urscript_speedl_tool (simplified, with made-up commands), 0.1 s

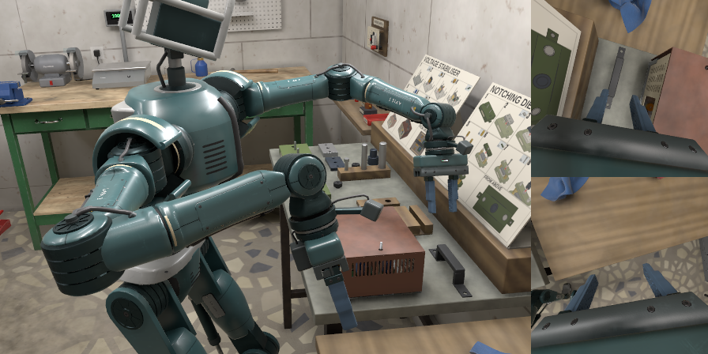R 94 470 622, 28 94 -20, 3 -21 -98, 80. L 384 528 1048, 1 93 -37, -99 -3 -11, 38. Base. Camera 1524, -2 38 92, 100 4 0

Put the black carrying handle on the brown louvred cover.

right: speedl(in_tool([0.000, 0.000, 0.000, 0.00, 0.00, 0.00]), a=5)
right: rq_move(70)
left: speedl(in_tool([-0.017, -0.030, 0.163, 0.01, 0.03, 0.14]), a=5)
left: rq_move(166)
set_base([0.000, 0.000, 0.00])
